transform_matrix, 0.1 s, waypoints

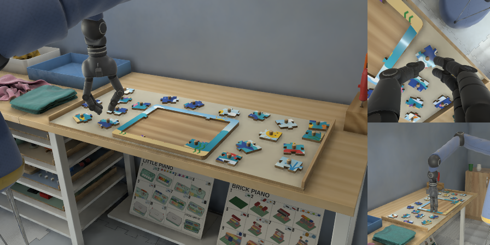R 579 101 76, 0 -1 -100, -74 67 0, 18, tips 0 -21 177, 15 20 178, -15 19 178. Camera -133 -891 570, 67 60 -43, 65 -76 -4
matrix: -0.668 -0.744 -0.002 0.579 -0.744 0.668 -0.007 0.101 0.007 -0.003 -1.000 0.076; gripper: 0.018; thumb: 0.000 -0.021 0.177; index: 0.015 0.020 0.178; middle: -0.015 0.019 0.178

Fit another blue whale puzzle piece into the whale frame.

matrix: -0.593 -0.805 -0.003 0.568 -0.805 0.593 -0.006 0.161 0.007 -0.002 -1.000 0.075; gripper: 0.019
